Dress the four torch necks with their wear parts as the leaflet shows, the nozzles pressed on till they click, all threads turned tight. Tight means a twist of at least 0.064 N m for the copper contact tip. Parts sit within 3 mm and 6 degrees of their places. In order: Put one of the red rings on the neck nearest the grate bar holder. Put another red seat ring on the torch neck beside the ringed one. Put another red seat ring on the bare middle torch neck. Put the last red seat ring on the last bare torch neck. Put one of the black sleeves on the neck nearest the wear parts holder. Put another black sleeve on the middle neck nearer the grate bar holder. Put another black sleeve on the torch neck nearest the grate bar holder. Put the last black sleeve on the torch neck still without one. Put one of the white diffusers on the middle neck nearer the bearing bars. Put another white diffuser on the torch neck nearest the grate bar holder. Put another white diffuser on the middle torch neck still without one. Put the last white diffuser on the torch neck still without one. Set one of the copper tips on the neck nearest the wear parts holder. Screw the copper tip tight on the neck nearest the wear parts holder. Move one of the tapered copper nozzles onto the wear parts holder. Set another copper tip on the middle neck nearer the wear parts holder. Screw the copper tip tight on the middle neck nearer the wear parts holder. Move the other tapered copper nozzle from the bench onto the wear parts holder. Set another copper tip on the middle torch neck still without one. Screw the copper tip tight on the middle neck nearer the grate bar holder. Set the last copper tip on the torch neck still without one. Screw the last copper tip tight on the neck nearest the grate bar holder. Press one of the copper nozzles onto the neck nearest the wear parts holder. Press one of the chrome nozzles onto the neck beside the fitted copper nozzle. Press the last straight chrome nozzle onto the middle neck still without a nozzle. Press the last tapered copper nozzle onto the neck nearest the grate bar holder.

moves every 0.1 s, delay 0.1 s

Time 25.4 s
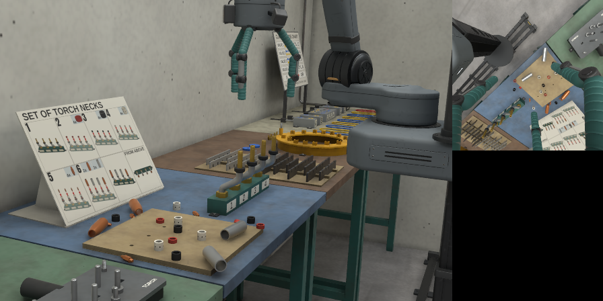C512 R516537553501600500460500408128e556458596

hold
R496500501
R489500502
R477503503500499500500
R464508505500499500460
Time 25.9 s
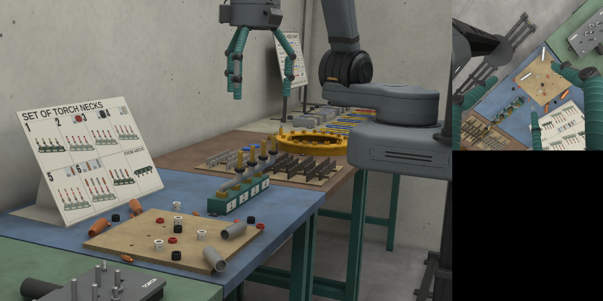C512 R513537554501600500460500408128e555459596

R457516506500499500460
R457524506500498501460
R463533506500498501460
R470540505500498501460
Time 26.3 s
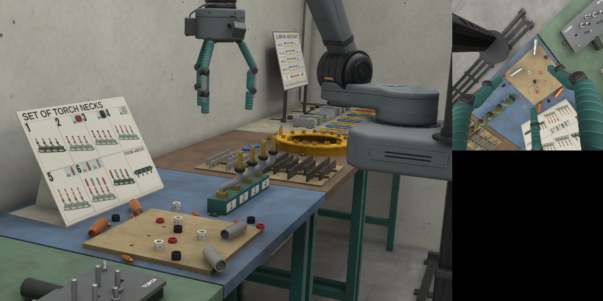C512 R495546557501600500462500407108e544463591

R477545503500498501460
R482548502500498502460
R486550502499499502460
R487550502499499501460
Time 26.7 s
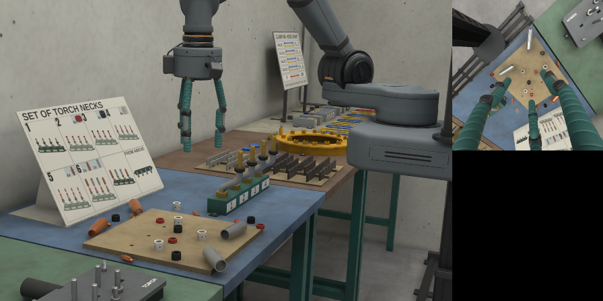C512 R486566559501600500465501406071e533471588

R487550502500498501468
R486550501
R487549501499498501500e482530496
R488548502
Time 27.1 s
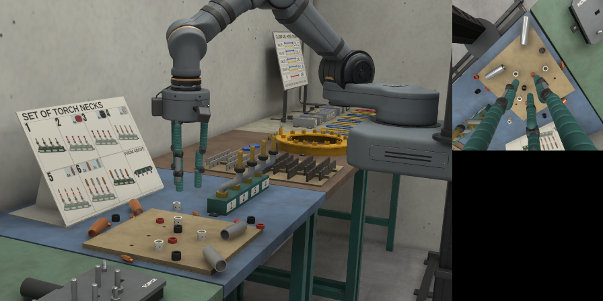C512 R480588560501600501467501406036e524482585

R490542501499499501500
R491535501499499502500
R493525500
R496516500500499501500
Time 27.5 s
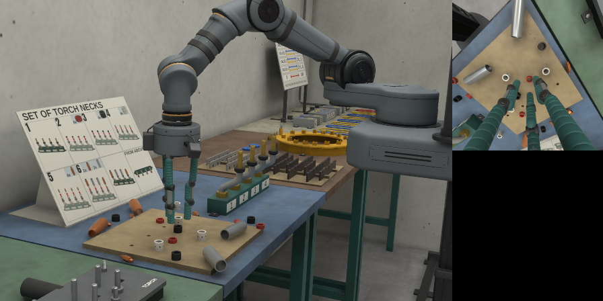C512 R476605560501600500468500405035e516494583

R498508500
hold
hold
hold
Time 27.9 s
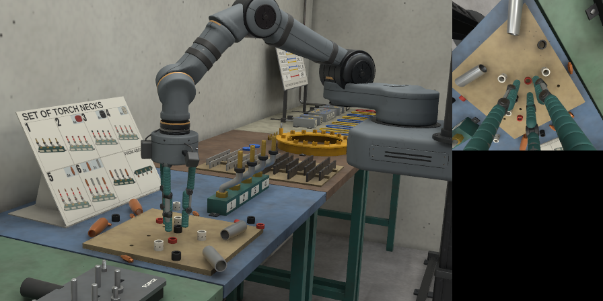C512 R475609560500600500469500405035e515497582

hold
R499506500
R499511500
R499515500
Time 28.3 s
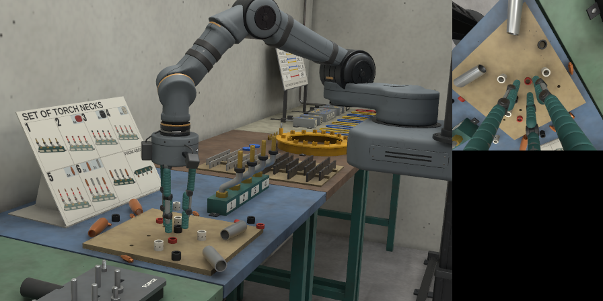C512 R475610561500600500469500405035e514498582

R499516500
R500513500
R500509499
hold
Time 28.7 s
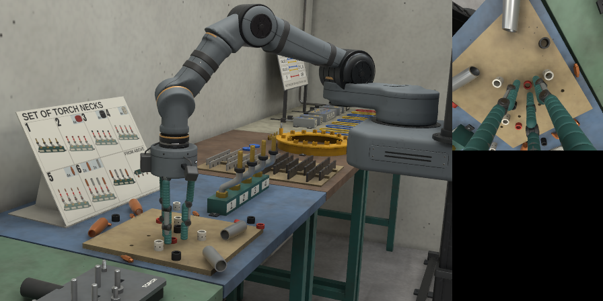C512 R474616561500600500469500405035e513502581

R500501500
hold
hold
R500500500499500500480
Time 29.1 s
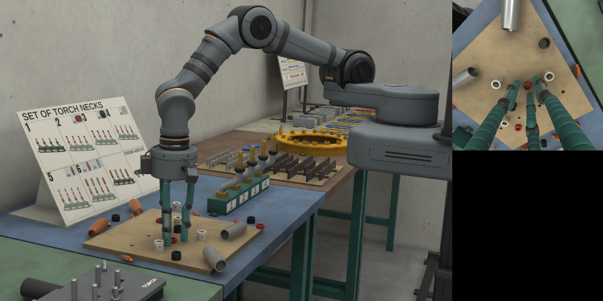C512 R474617561500600500469500405035e512503581

hold
hold
hold
hold
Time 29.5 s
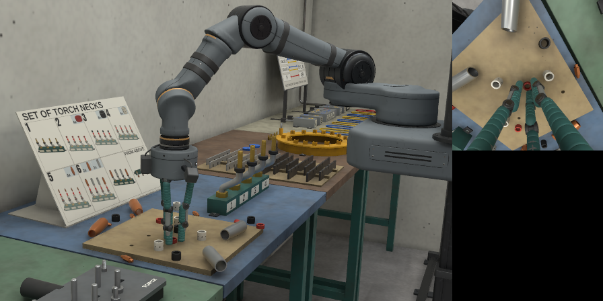C512 R474617561500600499469499405020e512503582

hold
hold
R500500500500500500494
hold
hold
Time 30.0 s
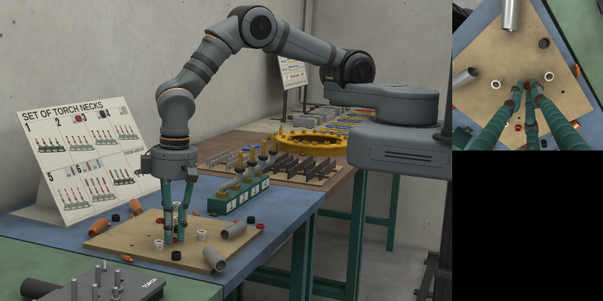C512 R474617561500600499469499405019e512503582

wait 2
R500492500
R501483502
R504474509
R509469517
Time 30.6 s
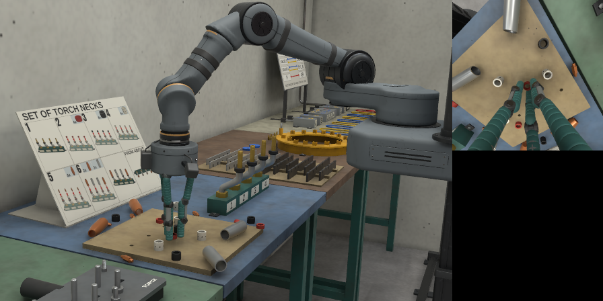C512 R474613561500600499469499405019e513500582

R514469528
R518471538
R520471542
R521471543
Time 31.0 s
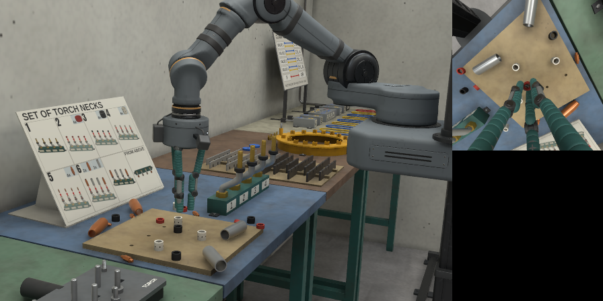C512 R480600572499600499469499405019e521488592

R521472542
R521472542
R520473543
R520474544501500499500
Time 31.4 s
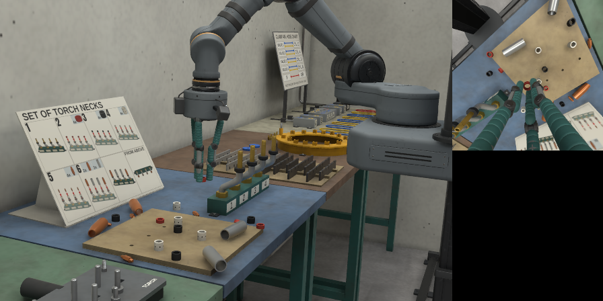C512 R489587590499600499469499405019e533475606

R522476545
R522479546
R522482547
R522485547e527493526
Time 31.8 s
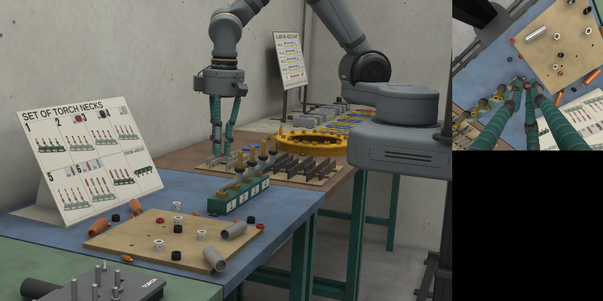C512 R499576609499600499469499405019e547467618

R523488549
R524491549501500499500
R524495549
R523498549
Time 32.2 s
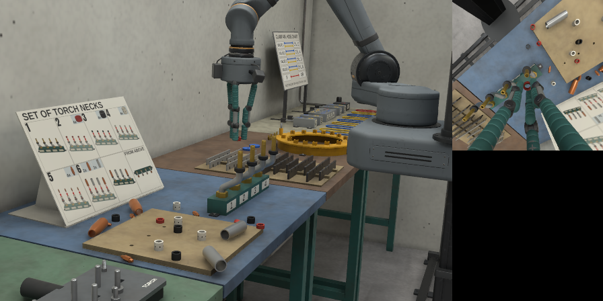C512 R510571630499600499469499405019e559464629

R523499549
R523500550
R524501550
R523501549
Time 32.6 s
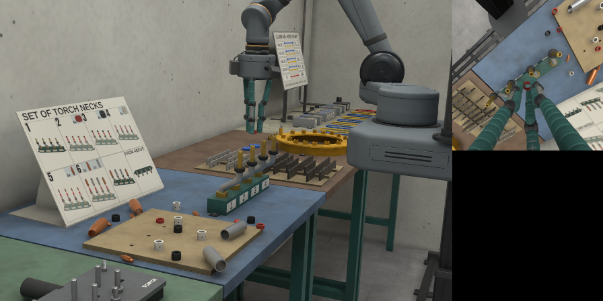C512 R520570652500600499469499405019e567463638

R523501548
R523501547
R520501541
R516500532
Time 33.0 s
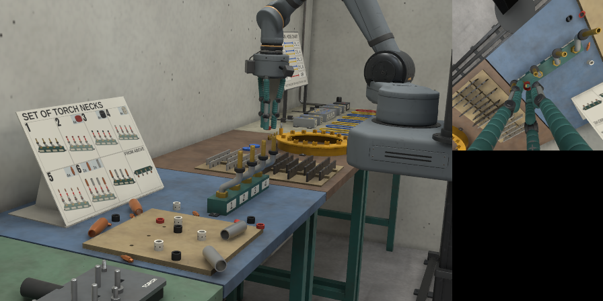C512 R531571673499600499469499405019e573464647

R510500521501500499500
R506500513
R502500506
hold
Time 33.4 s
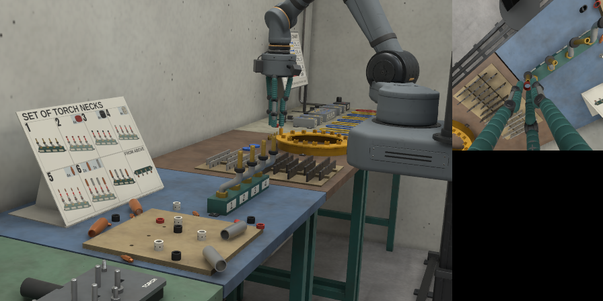C512 R536571683500600500469500405019e575465652

hold
hold
hold
R498507499
R497513499
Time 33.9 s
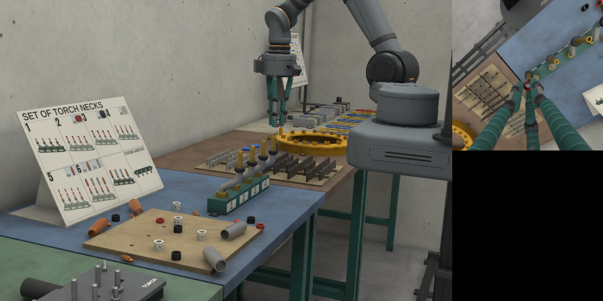C512 R536571683500600500469500405019e575465652

R497516499
R499515499
R500515500
R500516500
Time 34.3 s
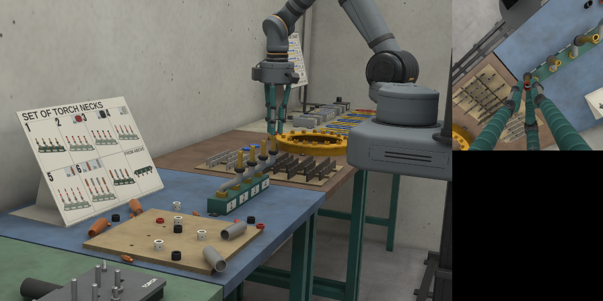C512 R535577683501600500469500405019e572468654

R500520500
R499523500e495512507
R500518500
R500512500
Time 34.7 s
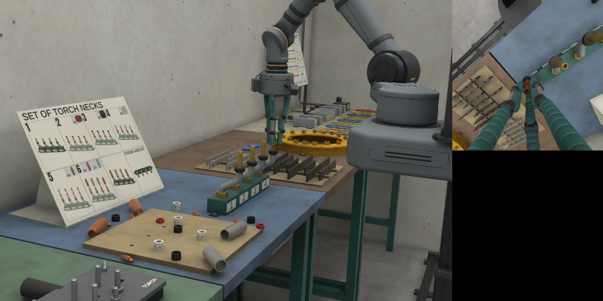C512 R535586683501600500469500405019e569472657

hold
hold
hold
hold
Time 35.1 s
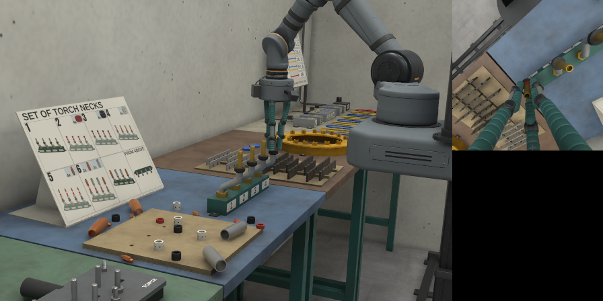C512 R535589683500600500469500405019e569473658

R500501500500500500517
hold
hold
hold
hold
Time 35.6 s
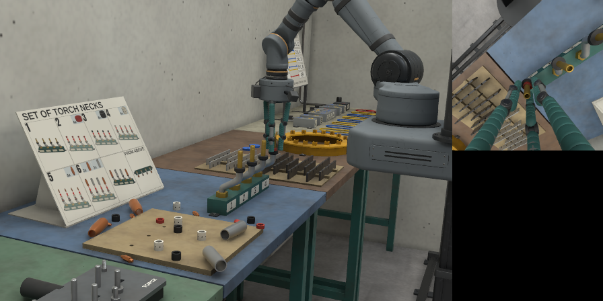C512 R535589683500600500469500405032e569473658

R500500500
hold
hold
R500493500
R500483500
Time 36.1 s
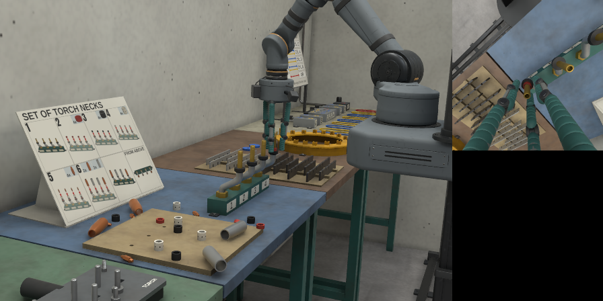C512 R536589683500600500469500405036e569473658

R500470500500504500500
R500463499500508500500
R495466493500511500500
R488475485500513500500
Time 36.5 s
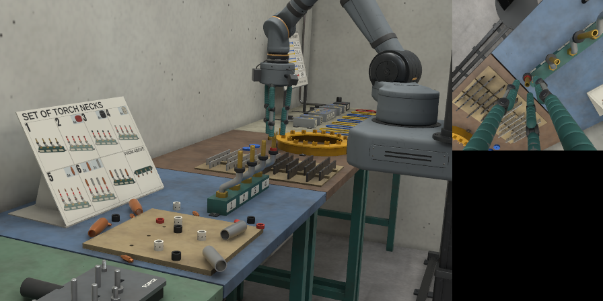C512 R535575683500600500462500408036e573468654

R479487474499515499500
R472496465499516499500
R469500460500517500500
R469500459500518500500
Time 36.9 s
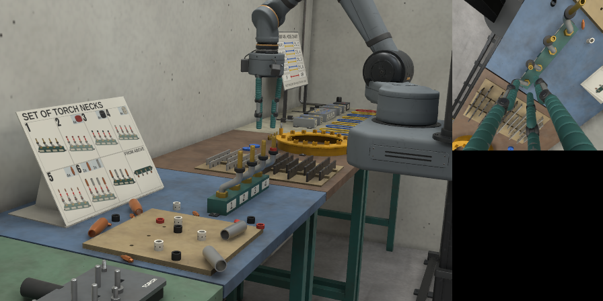C512 R525570671500600500442500419036e570465647

R469500459500519500500
R469501459500519501500
R468503459500518501500
R469504460499518501500
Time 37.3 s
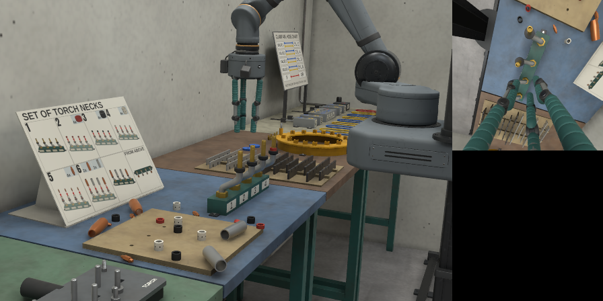C512 R511571653500600500421500438036e560465639

R469508460499518501500
R469511460500518500500e474512482
R470514461500519500500e473514482
R471517462499519501500
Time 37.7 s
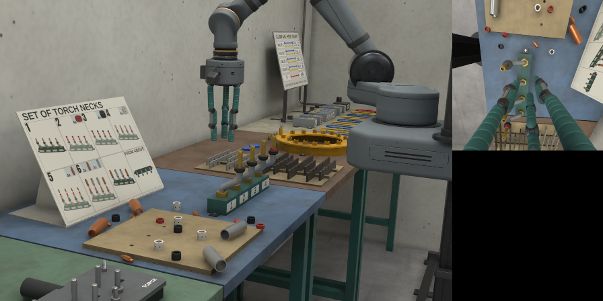C512 R497575635501600500407501462036e548468631

R471520463499518502500
R472523464500518501500
R473526465500518501500
R473528466500518501500
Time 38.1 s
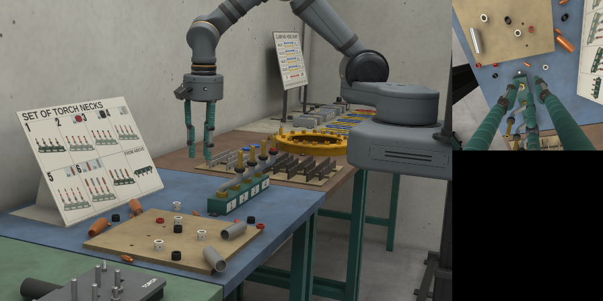C512 R485584620501600500401501490036e534475623

R474529468500518501500
R474529468500519501500
R475529468500518502500
R476528469500517502500
